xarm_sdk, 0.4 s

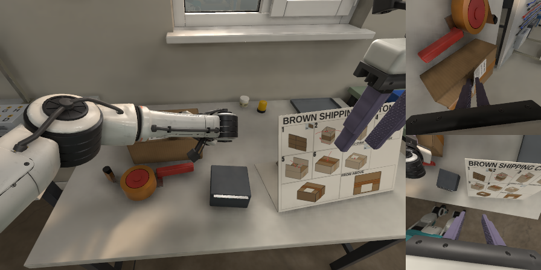R 390 -280 338, -1 0 -100, 10 -99 0, 50. L 641 97 139, 58 58 -57, -8 74 67, 12. Base. Head 0 43. Camera 153 0 574, 73 0 -68, 0 -100 0
right.set_servo_cartesian([389.8, -279.6, 337.6, 179.9, 0.4, 6.0])
right.set_gripper_position(331)
left.set_servo_cartesian([640.6, 97.2, 138.6, 130.5, 28.4, 156.7])
left.set_gripper_position(81)
base.move(0.0, 0.0, 0.0)
head.move(0.0, 42.9)

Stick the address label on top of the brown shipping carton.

right.set_servo_cartesian([389.8, -279.7, 337.5, 179.9, 0.4, 6.0])
left.set_servo_cartesian([636.7, 74.6, 144.0, 130.5, 28.4, 156.7])
